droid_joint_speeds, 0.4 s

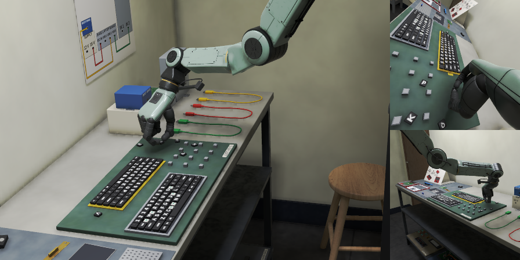R joints 19 27 53 38 -79 -93, 630 -57 35, 0 0 -100, 40 92 0, 2, tips 22 40 129, 25 69 131, 8 52 79, -13 49 71. Torso joints 841. Camera -204 1417 782, 40 -83 -39, -91 -41 -7

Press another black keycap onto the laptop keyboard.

[-0.21, -0.53, 0.89, -0.11, 0.12, 0.77, 1.00, 0.000, 0.000, 0.000, 0.000, 0.000, 0.000, 0.000, 0.004, -0.007, 0.000, 0.004, -0.008, 0.000]
